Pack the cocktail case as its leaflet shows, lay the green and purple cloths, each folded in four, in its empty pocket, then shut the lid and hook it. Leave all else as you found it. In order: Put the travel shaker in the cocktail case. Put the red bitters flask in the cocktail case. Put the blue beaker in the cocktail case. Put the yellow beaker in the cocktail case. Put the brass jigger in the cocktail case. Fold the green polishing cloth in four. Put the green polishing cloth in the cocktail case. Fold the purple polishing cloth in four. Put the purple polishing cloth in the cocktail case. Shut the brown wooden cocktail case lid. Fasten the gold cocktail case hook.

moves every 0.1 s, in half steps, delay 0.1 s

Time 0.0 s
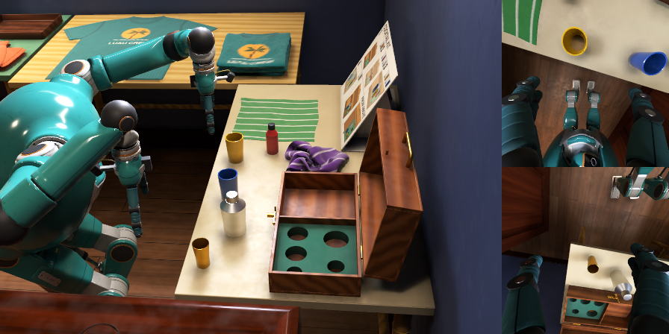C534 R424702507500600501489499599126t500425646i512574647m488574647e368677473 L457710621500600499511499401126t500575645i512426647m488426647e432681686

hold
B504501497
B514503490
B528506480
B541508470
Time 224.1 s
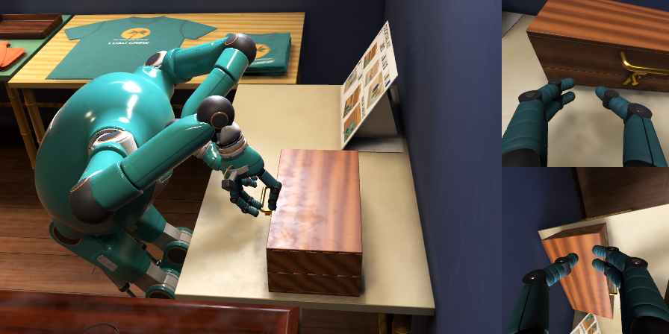C534 R495693493534594496410533529020t500481645i512518646m488518647e410673481 L487729571579558483487489401030t500524646i512477646m488477647e484664634

L503460556491480520500
L502470543493484517500
L502480526495490511500
L501490513
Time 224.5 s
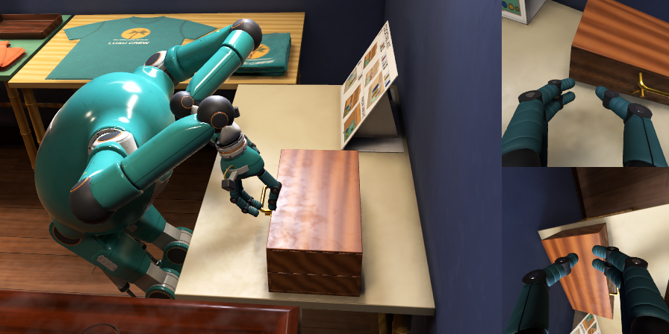C534 R495693493534594496410533529020t500481645i512518646m488518647e410673481 L487721582572568489501482402030t500524646i512477646m488477647e488660647

hold
hold
hold
hold
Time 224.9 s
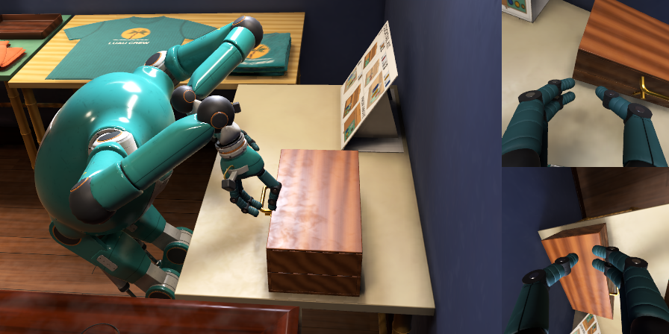C534 R495693493534594496410533529020t500481645i512518646m488518647e410673481 L487719585570570490505481402030t500524646i512477646m488477647e488659649

hold
hold
hold
hold
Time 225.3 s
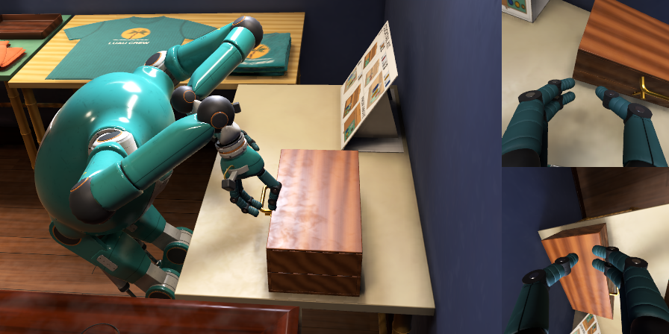C534 R495693493534594496410533529020t500481645i512518646m488518647e410673481 L487719585570570490505481402030t500524646i512477646m488477647e488659649

hold
hold
hold
hold
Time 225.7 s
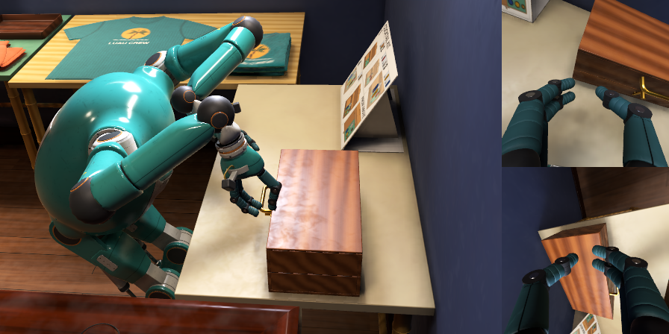C534 R495693493534594496410533529020t500481645i512518646m488518647e410673481 L487719585570570490505481402030t500524646i512477646m488477647e488659649

done
